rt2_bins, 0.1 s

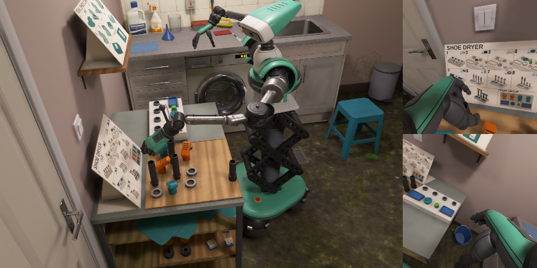R 340 -346 360, 1 20 -98, 100 0 1, 96, tips 15 -12 123, 21 106 124, 4 106 125, -13 107 122, -28 104 102. L 673 434 197, 24 -41 -88, -86 -51 0, 31, tips 15 -15 125, 15 -78 125, 6 -43 75, -10 -41 66, -21 -39 60. Base. Camera 503 1637 1118, -4 -81 -58, -99 9 -6

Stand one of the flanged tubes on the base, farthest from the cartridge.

0 128 128 128 128 128 128 0 128 128 128 128 128 128 128 128 128 128 128 128 128 128 128 129 134 120 128 128 129 173 128 128 128 128 128 128 128 128 128 128 128 128 128 128 128 128 128 128
